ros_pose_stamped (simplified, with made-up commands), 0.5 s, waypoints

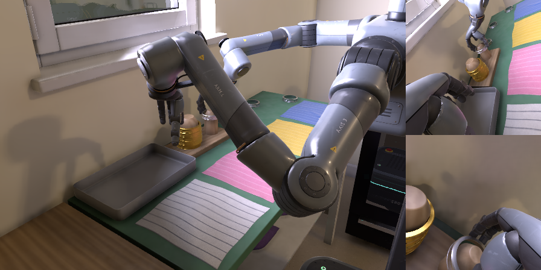R 599 2 886, 2 -1 -100, 99 -13 2, 65, tips 18 5 124, 27 87 125, 6 88 124, -14 43 56. L 448 392 1005, 0 -1 -100, -60 80 -1, 96, tips 17 13 122, 29 -106 123, 6 -107 125, -18 -107 121. Base. Camera -34 967 1344, 52 -74 -43, -83 -56 -3
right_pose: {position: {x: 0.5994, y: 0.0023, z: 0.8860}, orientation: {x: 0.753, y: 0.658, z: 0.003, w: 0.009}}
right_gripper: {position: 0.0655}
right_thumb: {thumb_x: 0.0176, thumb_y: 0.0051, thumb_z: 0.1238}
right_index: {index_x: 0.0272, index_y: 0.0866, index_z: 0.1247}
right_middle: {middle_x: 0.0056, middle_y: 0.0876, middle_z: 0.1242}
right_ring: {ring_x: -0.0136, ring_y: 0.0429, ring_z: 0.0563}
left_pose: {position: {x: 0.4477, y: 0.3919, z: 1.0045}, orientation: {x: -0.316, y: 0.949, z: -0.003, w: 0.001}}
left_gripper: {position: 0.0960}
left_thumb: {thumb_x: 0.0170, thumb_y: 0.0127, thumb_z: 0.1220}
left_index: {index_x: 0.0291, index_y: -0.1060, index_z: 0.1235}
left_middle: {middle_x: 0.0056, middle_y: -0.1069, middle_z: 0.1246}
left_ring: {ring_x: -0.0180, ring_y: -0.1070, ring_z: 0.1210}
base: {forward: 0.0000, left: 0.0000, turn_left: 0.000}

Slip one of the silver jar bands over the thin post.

right_pose: {position: {x: 0.5991, y: 0.0016, z: 0.8729}, orientation: {x: 0.753, y: 0.657, z: 0.003, w: 0.009}}
right_gripper: {position: 0.0507}
right_thumb: {thumb_x: 0.0179, thumb_y: 0.0157, thumb_z: 0.1238}
right_index: {index_x: 0.0273, index_y: 0.0821, index_z: 0.1248}
right_middle: {middle_x: 0.0056, middle_y: 0.0820, middle_z: 0.1242}
right_ring: {ring_x: -0.0135, ring_y: 0.0430, ring_z: 0.0563}
